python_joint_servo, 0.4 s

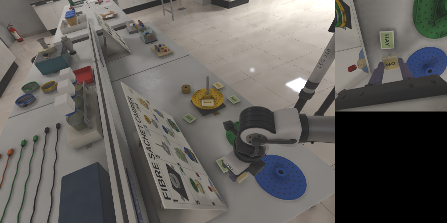R joints -59 100 98 102 82 79 40, 743 79 50, 0 -1 -100, -99 -16 0, 40. Torso joints 595. Base. Camera 955 234 563, -16 -70 -70, -92 37 -16
arm.servo_j([-1.036, 1.740, 1.716, 1.775, 1.425, 1.387, 0.699])
arm.gripper.move(0.040)
torso.move(0.595)
base.move(0.000, 0.000, 0.000)

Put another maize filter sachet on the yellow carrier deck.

arm.servo_j([-0.931, 1.771, 1.635, 1.845, 1.387, 1.448, 1.033])
arm.gripper.move(0.039)
